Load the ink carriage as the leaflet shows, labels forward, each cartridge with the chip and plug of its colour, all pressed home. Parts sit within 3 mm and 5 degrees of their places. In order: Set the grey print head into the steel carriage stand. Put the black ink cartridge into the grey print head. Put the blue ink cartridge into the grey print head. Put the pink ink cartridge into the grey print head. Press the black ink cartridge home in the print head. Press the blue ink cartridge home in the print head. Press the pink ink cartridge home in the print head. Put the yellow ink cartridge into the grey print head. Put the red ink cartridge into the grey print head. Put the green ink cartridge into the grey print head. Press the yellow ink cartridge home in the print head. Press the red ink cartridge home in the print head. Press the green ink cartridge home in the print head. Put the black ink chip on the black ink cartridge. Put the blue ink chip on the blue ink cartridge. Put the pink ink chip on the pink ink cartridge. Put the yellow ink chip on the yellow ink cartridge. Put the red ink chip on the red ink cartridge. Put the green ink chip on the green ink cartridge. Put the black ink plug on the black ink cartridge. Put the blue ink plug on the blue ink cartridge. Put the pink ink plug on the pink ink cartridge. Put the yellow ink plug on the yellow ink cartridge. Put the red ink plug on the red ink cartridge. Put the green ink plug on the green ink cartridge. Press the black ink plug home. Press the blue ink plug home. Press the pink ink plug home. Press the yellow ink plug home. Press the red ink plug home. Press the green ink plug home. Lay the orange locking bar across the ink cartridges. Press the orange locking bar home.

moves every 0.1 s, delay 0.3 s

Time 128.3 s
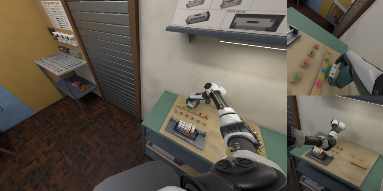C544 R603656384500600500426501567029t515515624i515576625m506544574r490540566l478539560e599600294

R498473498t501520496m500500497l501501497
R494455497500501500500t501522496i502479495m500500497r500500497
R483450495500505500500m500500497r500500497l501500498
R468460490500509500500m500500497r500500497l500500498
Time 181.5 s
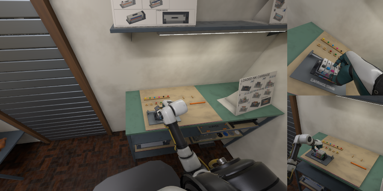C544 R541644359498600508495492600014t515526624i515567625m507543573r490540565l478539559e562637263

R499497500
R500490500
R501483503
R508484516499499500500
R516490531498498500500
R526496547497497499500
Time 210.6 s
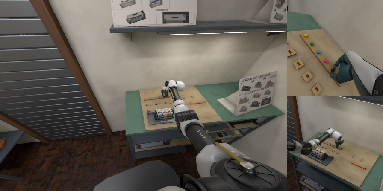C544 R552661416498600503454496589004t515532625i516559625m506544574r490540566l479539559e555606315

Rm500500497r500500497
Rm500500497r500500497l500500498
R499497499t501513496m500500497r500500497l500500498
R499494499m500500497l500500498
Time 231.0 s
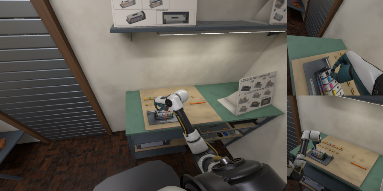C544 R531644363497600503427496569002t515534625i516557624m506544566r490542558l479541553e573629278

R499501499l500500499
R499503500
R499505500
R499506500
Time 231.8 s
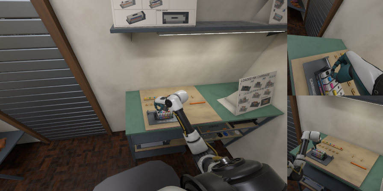C544 R531645364497600504427495569001t515534624i517556624m507545563r490543557l478541551e573630278

hold
hold
hold
R499506501
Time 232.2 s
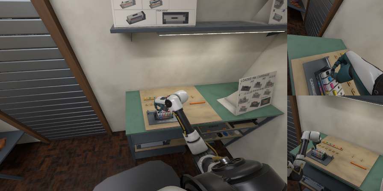C544 R531645364497600504427495569001t515534624i517556624m507545563r490543557l478541551e573630278

hold
hold
hold
hold
hold
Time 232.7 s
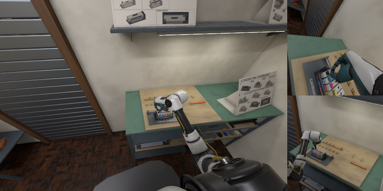C544 R531645364497600504427495569001t515534624i517556624m507545563r490543557l478541551e573630279

R498506501t503516495r499500499
hold
hold
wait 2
R499495502t503515495i501489496
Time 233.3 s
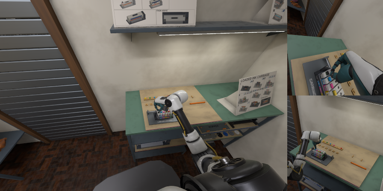C543 R531645364497600504427495569001t515534625i517556624m507545563r489543556l478541551e572630279

R500484506499501500500t503514496
R505479520500503500500t503513496i501490496
R511482534500506500500t501510497i501491497
R518491548499509499500t500506498i500495498
R522496558499511499500t499505499i500496499m500500501r500500501
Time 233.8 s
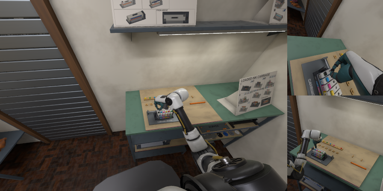C544 R532640367497600503429496570001t517534625i517557624m507545563r489543556l478541551e573628282

R525498564499511499500t500506498i501495498l501500501
R525500565500512499500t500508498i501493498
R522508556500511499500t501509497i502491497
R518519547500509499500t501510497i502490497m500500499r500500499l500500499
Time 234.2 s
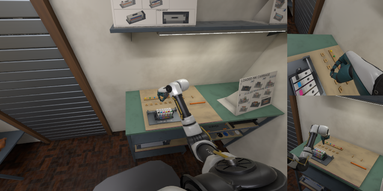C544 R541638389498600501439498579002t516534625i516558625m507545564r490543557l478541551e567620298

R515526538501507499500
R512531529501506499500i501490496
R509535521501504499500
R505531513501503499500
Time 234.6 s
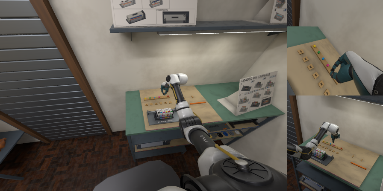C544 R549646410498600499450500586001t516535624i517557625m507545563r490543556l478541551e559609312

R502519506
R499507501
Rt500508498i501492498
R499498498501500499500t500505499i501496499
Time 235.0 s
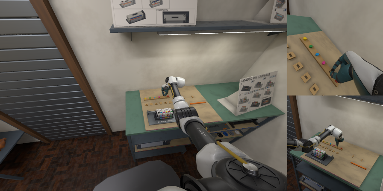C544 R552657416499600499454500589001t516534624i516557624m507545563r490543556l478541551e555603317

Rt500504499i501497499m500500502r500500501l501500501
Rt500504499m500500503r500500502l501499502
Rr500499502
R500499497501500502500i500496499m500500502r500499502l500499502
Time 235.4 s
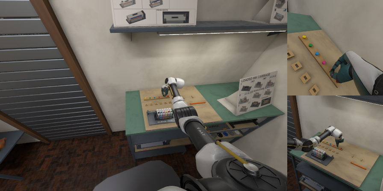C544 R552659417500600500454500589002t515534625i516558625m507545563r490543556l478541551e554602318

R500500496
R501501496501500502500
R499501498
R500503498
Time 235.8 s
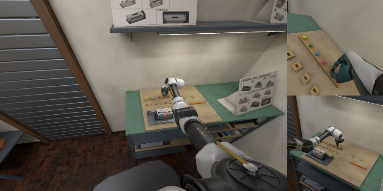C544 R552659416498600501454499589002t515534625i516558625m507544566r490541559l478540554e555603317

R499504498
R499503498
R499500499
Rt500506499i501494498
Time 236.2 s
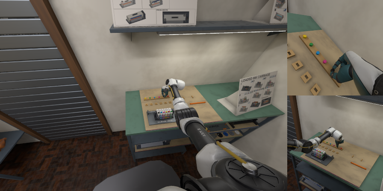C544 R552661416497600501454498589002t515534625i516558625m507544566r490541559l478540554e555604317

Rt500507498i501493497r500501499l501501499
Rt500509497i501492497m500500498r500501498
Rt500510497i501492497l500501498
Rt500506499i501496499m500500499r500500499l500500499
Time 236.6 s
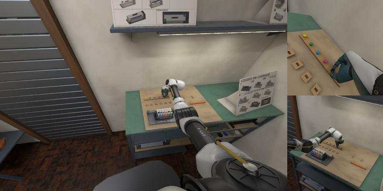C544 R552661417497600501454498589002t515533625i516557625m507544566r490541559l478540554e555603318

Rt500501500i500499500m500500501r500499501l500499501
Rt500498500i500502500
Rt500496500i500504500r500500501
Rt500495500i500505500
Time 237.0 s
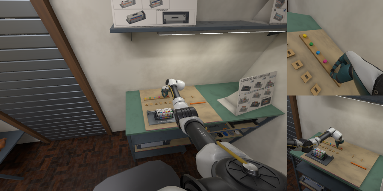C544 R552661417497600501454498589003t515533625i516557624m507545565r490542558l478541552e555603318

Rt500495500
Rt500495500i500501500
Rt500494501
Rt500494501
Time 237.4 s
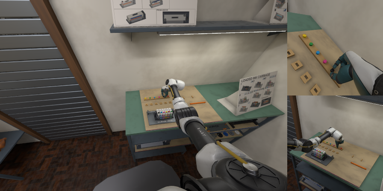C544 R552661417497600501454497589007t515531624i516562625m507545566r490542559l478540553e555603317

Rt500494501
Rt500494501
Rt500494501
R499495498t500499500i499500500m500500502r500499502l500500501
